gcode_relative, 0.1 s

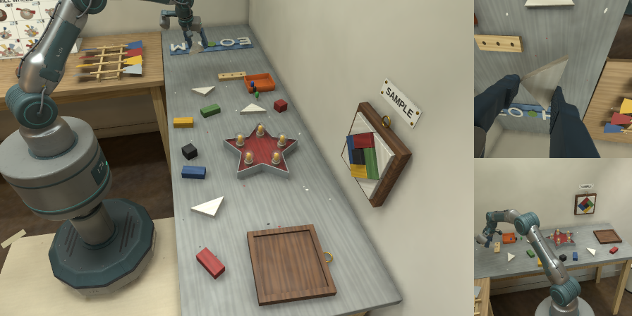R 548 503 166, 5 33 -94, -99 15 0, 57. Base. Camera 654 -887 822, 5 70 -72, 100 -8 0

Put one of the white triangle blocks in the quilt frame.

G91 G1 X-0.4 Y0.5 Z-0.1 A0.0 B0.0 C0.0 S50.0
M100 (base) 9.3 -19.5 0.0
